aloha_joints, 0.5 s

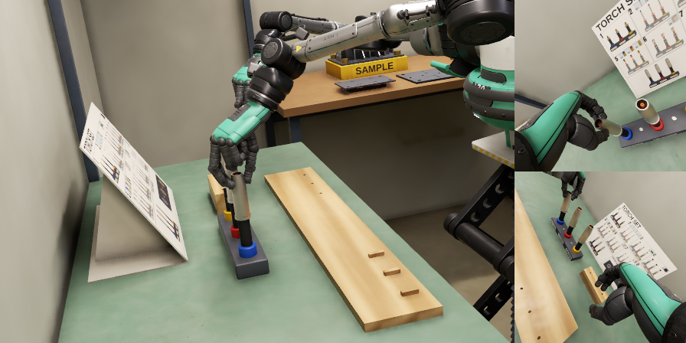R joints 89 72 -68 103 91 -68 0, 530 -288 182, -1 0 -100, 86 52 -1, 34, tips 15 22 124, 24 72 126, 6 71 125, -10 41 66, -22 39 59. L joints 126 20 -124 79 85 -59 71, 648 91 163, 1 2 -100, -98 -17 -2, 17, tips 14 -31 124, 23 -62 125, 6 -63 125, -10 -43 56, -22 -41 51. Torso joints 250. Base. Camera 774 1107 519, -15 -93 -32, -97 20 -12
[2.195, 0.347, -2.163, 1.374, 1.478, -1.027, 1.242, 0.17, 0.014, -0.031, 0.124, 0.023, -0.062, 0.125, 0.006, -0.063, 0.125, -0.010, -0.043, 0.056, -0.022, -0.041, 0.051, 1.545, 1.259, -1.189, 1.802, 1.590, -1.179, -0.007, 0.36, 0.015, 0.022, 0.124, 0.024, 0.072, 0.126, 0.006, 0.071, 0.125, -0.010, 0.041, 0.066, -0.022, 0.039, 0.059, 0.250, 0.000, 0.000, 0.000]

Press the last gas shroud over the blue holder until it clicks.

[2.194, 0.342, -2.162, 1.368, 1.480, -1.035, 1.236, 0.21, 0.014, -0.030, 0.124, 0.023, -0.063, 0.125, 0.006, -0.065, 0.125, -0.010, -0.043, 0.056, -0.021, -0.041, 0.051, 1.545, 1.259, -1.189, 1.801, 1.590, -1.179, -0.007, 0.36, 0.015, 0.022, 0.124, 0.023, 0.072, 0.126, 0.006, 0.071, 0.125, -0.010, 0.041, 0.065, -0.021, 0.039, 0.059, 0.250, 0.000, 0.000, 0.000]
